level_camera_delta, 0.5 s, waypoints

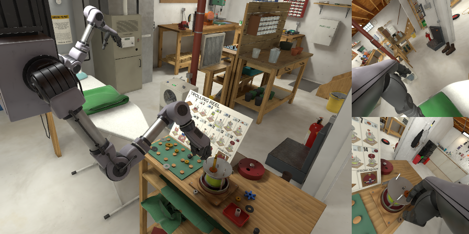R 144 634 769, 0 100 0, 93 0 -38, 22, tips 15 28 124, 22 65 125, 5 66 125, -11 40 66, -27 38 60. L -378 390 1489, 0 100 0, -73 0 -68, 96, tips 15 12 123, 26 -105 124, 5 -106 125, -16 -106 122, -40 -102 103. Base. Camera 805, 4 51 86, 100 -7 0

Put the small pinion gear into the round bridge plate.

R503520461500552500501t500500499i500501500m500500500r500500499l500500500 L500500500t500500500
